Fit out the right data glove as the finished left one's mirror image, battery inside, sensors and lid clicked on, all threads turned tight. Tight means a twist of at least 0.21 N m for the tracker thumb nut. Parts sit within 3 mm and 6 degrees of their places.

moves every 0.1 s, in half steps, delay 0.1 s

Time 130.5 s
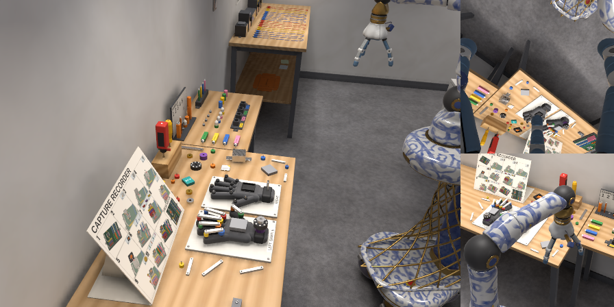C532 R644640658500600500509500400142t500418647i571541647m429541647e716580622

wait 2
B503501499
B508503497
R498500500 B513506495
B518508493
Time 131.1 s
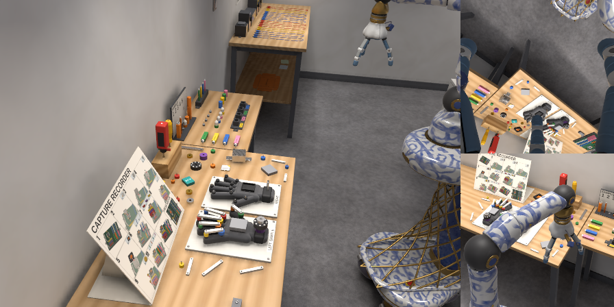C532 R643640658500600500508500400142t500418647i571541647m429541647e715580621

B524509491
B529511490
B533513488
B537515486
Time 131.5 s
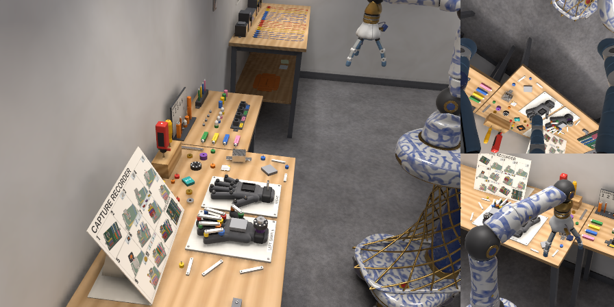C532 R635640656500600500506500400142t500418647i571541647m429541647e706580617

B540516485
B543517484
B546518483
B549519482
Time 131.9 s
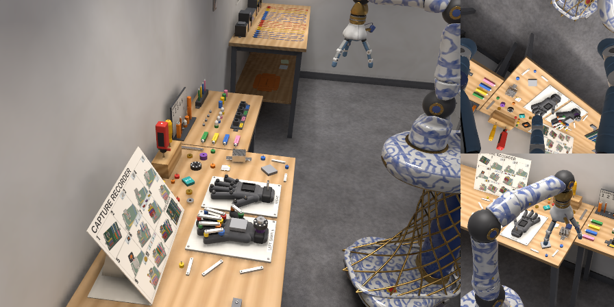C532 R620640652500600500502500400142t500418647i571541647m429541647e690580611

B550519482
B551519481
B552520481
B552520481
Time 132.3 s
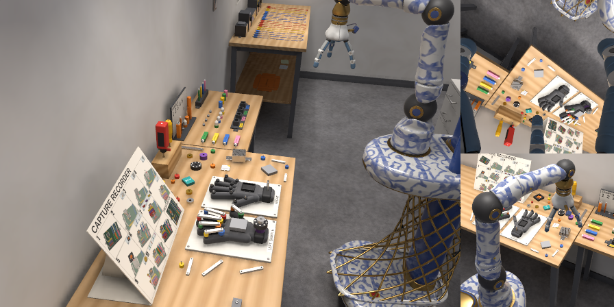C532 R602640649500600500497500400142t500418647i571541647m429541647e669580604

B551520482
B549519482
B547519482
B545518483
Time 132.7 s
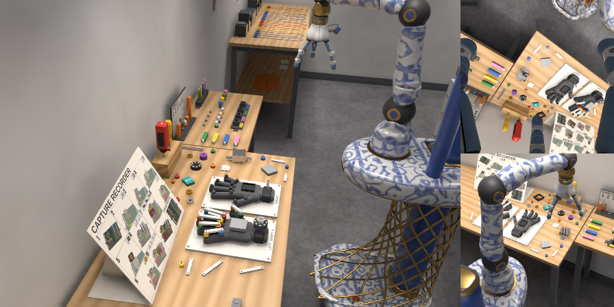C532 R584640647500600500491500400142t500418647i571541647m429541647e648580598

B542516484
B539515486
B535514487
B531512489
